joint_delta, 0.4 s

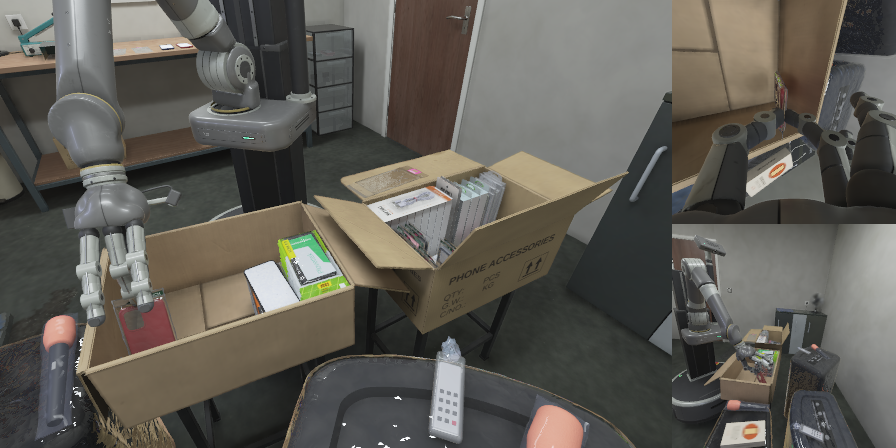R joints 13 29 19 119 56 13 -96, 641 122 663, 43 33 -84, 66 52 54, 0, tips 0 -10 175, 30 95 176, 0 8 178, -30 95 176. Torso joints 495. Camera 930 546 1075, -78 -23 -58, -27 96 -2

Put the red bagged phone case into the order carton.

R561564585494550421457500t500509496i500500500m500485492r500500500
